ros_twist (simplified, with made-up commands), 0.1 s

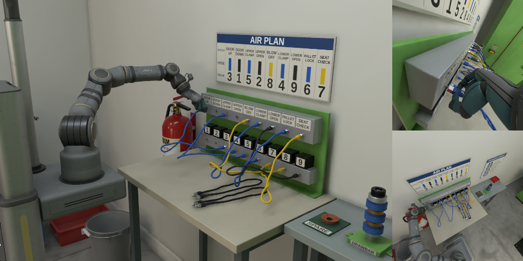R 617 48 1049, 42 -1 -91, -3 -100 0, 1, tips 15 30 90, 15 48 92, 5 38 52. Base. Camera -356 -1190 1426, 58 77 -28, 80 -60 0

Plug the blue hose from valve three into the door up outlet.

twist: {linear: {x: 0.010, y: -0.003, z: 0.010}, angular: {x: -0.02, y: -0.40, z: -0.10}}
gripper: {position: 0.000}
thumb: {thumb_x: 0.000, thumb_y: 0.000, thumb_z: 0.000}
index: {index_x: 0.000, index_y: 0.000, index_z: 0.000}
middle: {middle_x: 0.000, middle_y: 0.000, middle_z: 0.000}
cmd_vel: {linear: {x: 0.000, y: 0.000}, angular: {z: 0.00}}
